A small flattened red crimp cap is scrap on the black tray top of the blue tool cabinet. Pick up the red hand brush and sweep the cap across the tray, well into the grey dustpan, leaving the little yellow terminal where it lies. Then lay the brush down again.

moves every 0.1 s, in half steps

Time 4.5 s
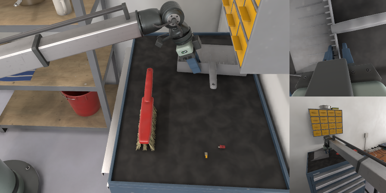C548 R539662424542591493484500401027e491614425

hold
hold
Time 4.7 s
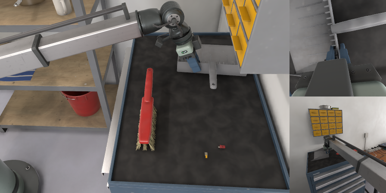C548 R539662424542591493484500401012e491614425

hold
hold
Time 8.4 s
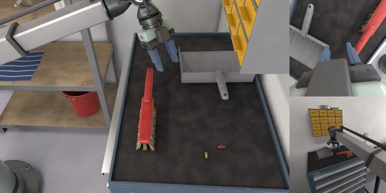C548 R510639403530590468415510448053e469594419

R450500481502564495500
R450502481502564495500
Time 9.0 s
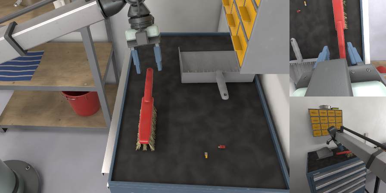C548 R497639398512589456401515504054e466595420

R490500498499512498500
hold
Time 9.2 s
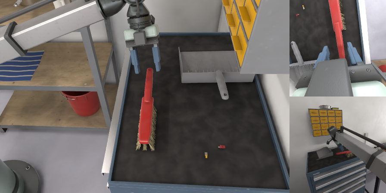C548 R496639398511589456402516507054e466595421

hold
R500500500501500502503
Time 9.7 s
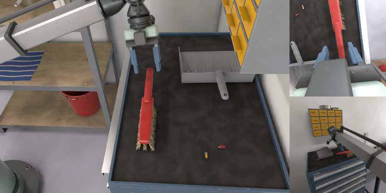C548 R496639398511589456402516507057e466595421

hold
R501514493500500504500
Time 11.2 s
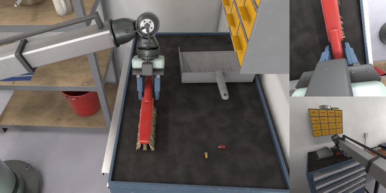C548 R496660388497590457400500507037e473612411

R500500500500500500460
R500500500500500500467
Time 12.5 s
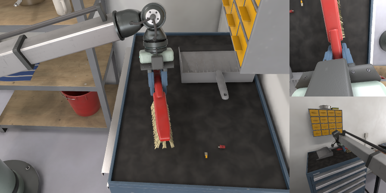C548 R506650383504590458401500490026e478604408

R585498456497458499500
R583500456498460501500
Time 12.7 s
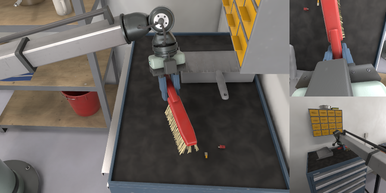C548 R515650378511590459403500474026e483604403

R577508461498464501500
R563518470497468499500
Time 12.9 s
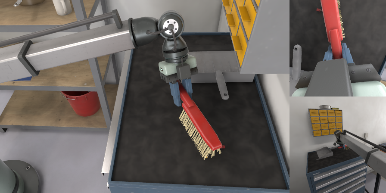C548 R523652374516590460408499461026e488604398

R536526482499482498500
R515526494499494498500
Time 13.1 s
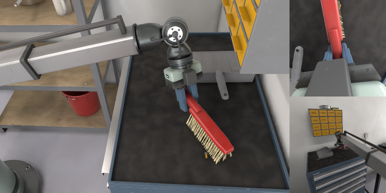C548 R526655372518590462410500456026e491607395

R504516498
hold
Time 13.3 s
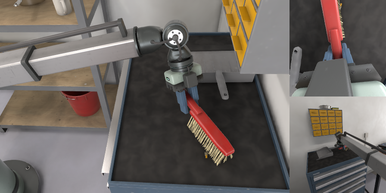C548 R526656372519590461410500456026e491609395

hold
hold
hold
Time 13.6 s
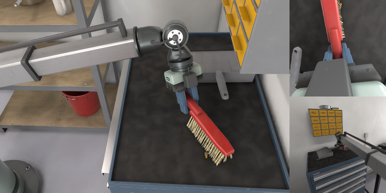C548 R526656372519590461410500456026e491609395

R500512500
R503524501497498499500
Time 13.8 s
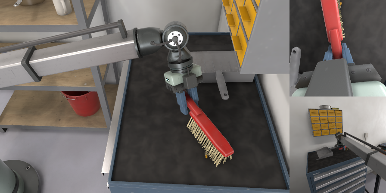C548 R526658372519590461410500456026e491610395

R508518503497496499500
R509506505499492498500
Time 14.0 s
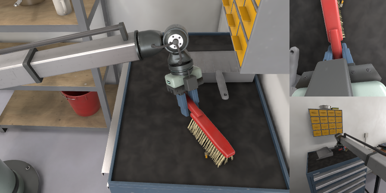C548 R527660372520590461411500454026e491612395

R498500496500482500500
R483500486500472500500
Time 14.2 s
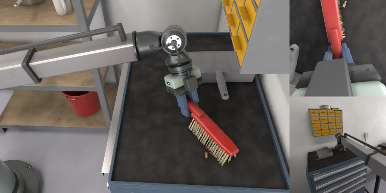C548 R527660372523590463416500447026e490612394

R474500476500466500500
R474500472500464500500
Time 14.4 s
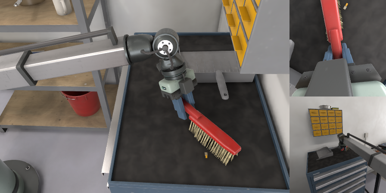C548 R524660369528590467424500435026e485612391

R475502469500460500500
R477500469497458499500
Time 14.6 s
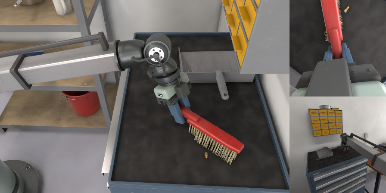C548 R521660366533590472435500424026e479613385

R479500463498456501500
R480500461500452500500
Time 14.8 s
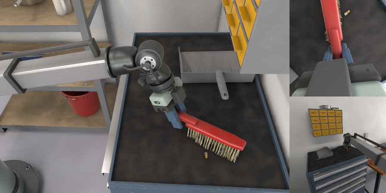C548 R519660362537590478450500414026e474613379

R485500461500452500500
R488500459500450500500
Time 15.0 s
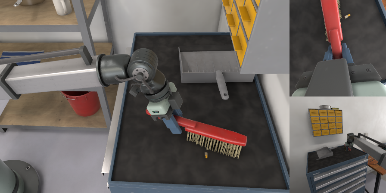C548 R517660358541590486467500406026e470613371

R496500460500450500500
R498502461498450501500
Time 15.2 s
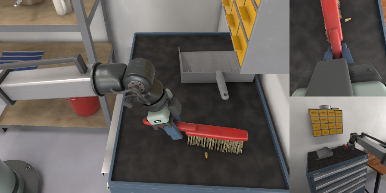C548 R517660353543590494486500401026e468613363

R502502464498450501500
R502502466500450500500
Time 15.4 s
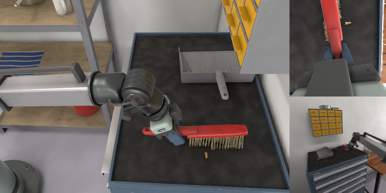C548 R517660349543590503506500400026e468613355

R507500471500450500500
R508500473498450501500
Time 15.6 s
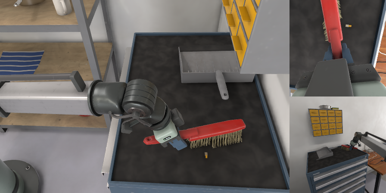C548 R517660346542590511526500403026e469613348

R509500476498450501500
R509502476500450500500
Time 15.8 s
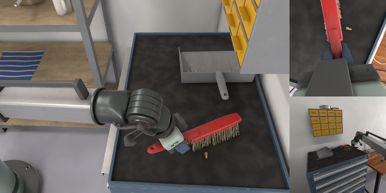C548 R518660344539590519544500410026e472612341

R504502485500452500500
R499502494498452501500
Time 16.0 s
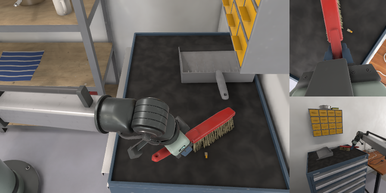C548 R518660342535590526560500420026e474612336

R484502507498462501500
R469502518500474500500
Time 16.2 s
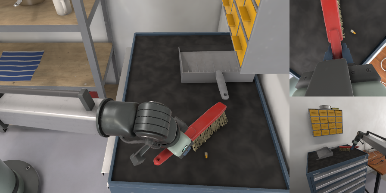C548 R516660344531590530570499429026e476612333

R453502532
R446502541500500500500
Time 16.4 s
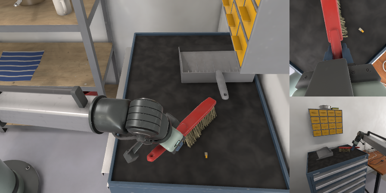C548 R511660348530590531572499431026e472613336

R437502550498508501500
R433502556498516501500
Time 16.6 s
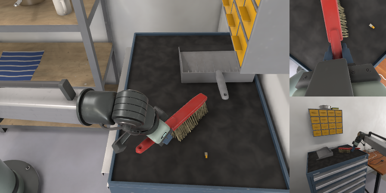C548 R504660353532590529569499428026e464613341

R434500562501520502500
R435502570501520502500
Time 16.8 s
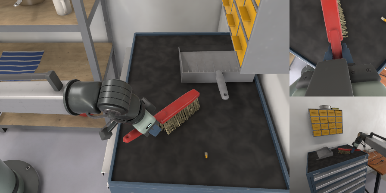C548 R497660361534590527563499422026e455613349

R438502573500522500500
R438502582500528500500
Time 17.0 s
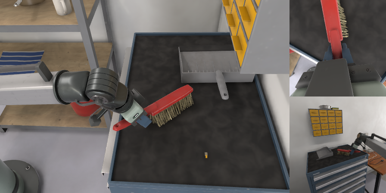C548 R490660369537590523555499417026e447613358

R439500590501534502500
R443500598501538502500
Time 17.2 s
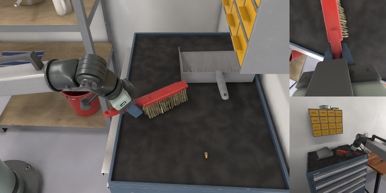C548 R484660379540590518543499410026e439614369

R447500607501544502500
R457502609500548500500
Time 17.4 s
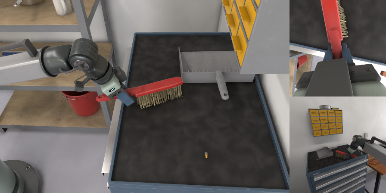C548 R479660391542590510526499403026e432614383

R469502612500548500500
R479502615503546501500
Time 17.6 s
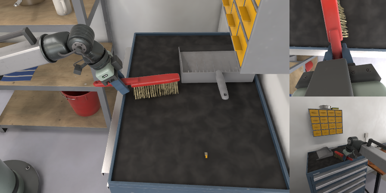C548 R476660404544590502507498400026e427614398

R491500607503536501500
R499500592502522499500
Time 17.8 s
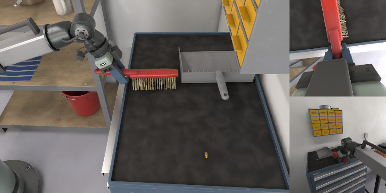C548 R475660415543590497495499400026e426614412

R504502583502510499500
R506502572
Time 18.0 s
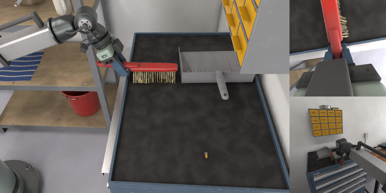C548 R476660423544590496492499400026e426614421

R505502570503500501500
R503502566
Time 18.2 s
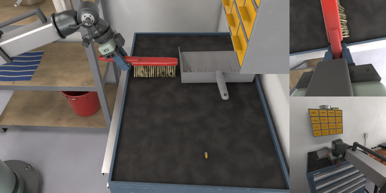C548 R476660431544590496492500400026e427614427

R502502569
R503502571501498502500
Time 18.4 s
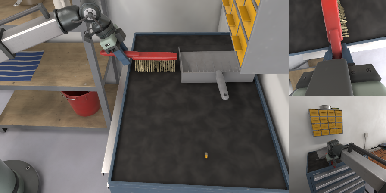C548 R477660438544590496492500400026e428614434

R503502571
R502502569
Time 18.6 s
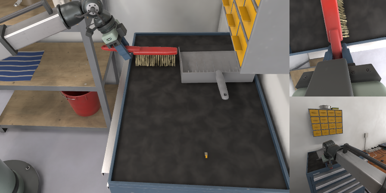C548 R477660446544590496492500400026e429614440

R503502571
R505502570
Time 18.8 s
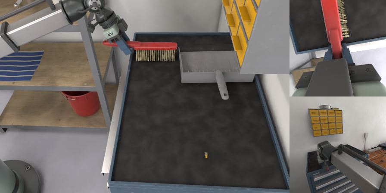C548 R478660453544590496492500400026e429614447

R503502571
R502502569
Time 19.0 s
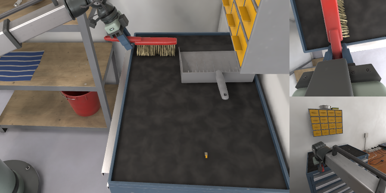C548 R478660461544590496492500400026e430614454

R503502566
R504502559
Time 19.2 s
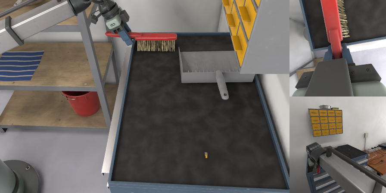C548 R479660468544590496492499400026e431614461

R503500547
R501498532
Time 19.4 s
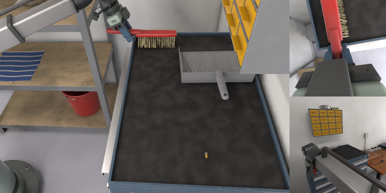C548 R479660473543590496492500400026e431614465

R500490511
R501478488500494500500
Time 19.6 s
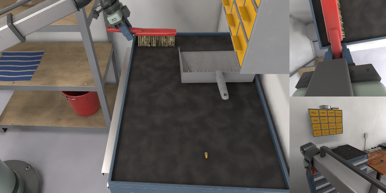C548 R479659473542591497493500400026e432613467

R508472468500478500500
R513478459501460497500
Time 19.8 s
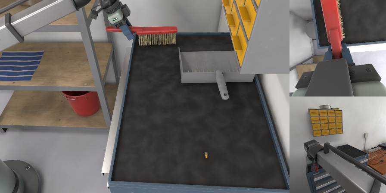C548 R480656469542591502504500400026e432610462

R516488453501450497500
R517494451499442498500
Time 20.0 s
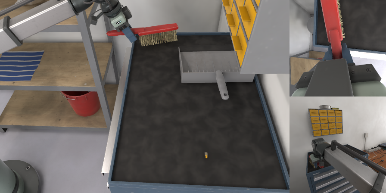C548 R481655464541590511525500403026e434609453

R517498455499442498500
R518498452499440498500
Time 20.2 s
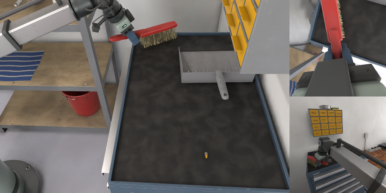C548 R483655459538590520546500411026e437609444

R516500453499440498500
R516500451502440499500
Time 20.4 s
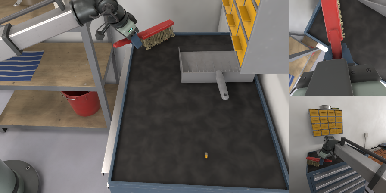C548 R485655454532590528566500425026e441609436

R516500451502440499500
R514500452499442498500
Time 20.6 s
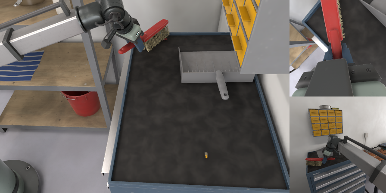C548 R487655449525590535581500442026e447609427

R513500455499446498500
R512500458502448499500
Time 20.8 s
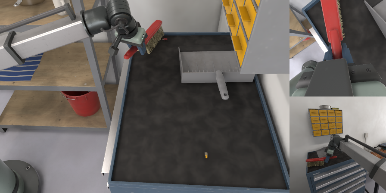C548 R488655444517590539591500460026e452609420

R508498468502462499500
R505498478500476500500
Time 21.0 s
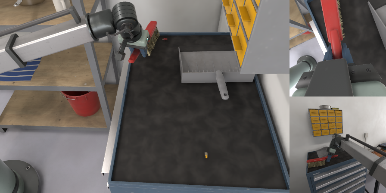C548 R488655440512590541596500472026e457609415

R502498490500488500500
hold
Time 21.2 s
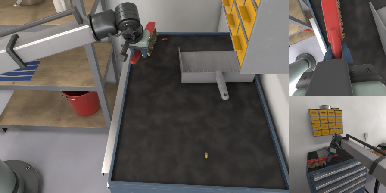C548 R489655440510590541597500475026e458609414

R500498500502500499500
R500498500
R502500499
R508508499
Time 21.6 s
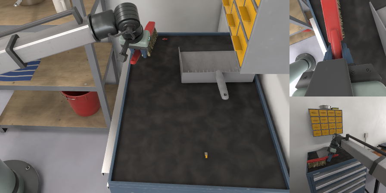C548 R489655440511590541597500475026e458609414

R521516497
R536520497
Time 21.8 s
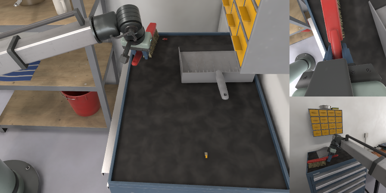C548 R491657439511590541597500475026e460611414

R549520496
R555510495502500499500
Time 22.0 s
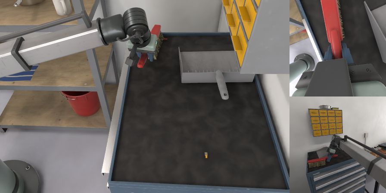C548 R496660439511590542597500475026e466613413

R557502495
R558502498500504500500
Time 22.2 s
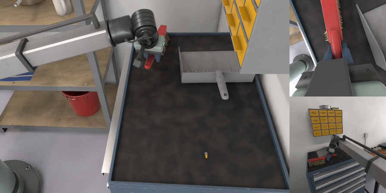C548 R502660438511590542597500475026e472613413

R555502500500512500500
R530500509500528500500
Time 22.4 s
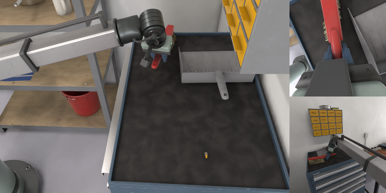C548 R508660438512590542596500472026e477613413

R503502516499542498500
R484502527499546498500
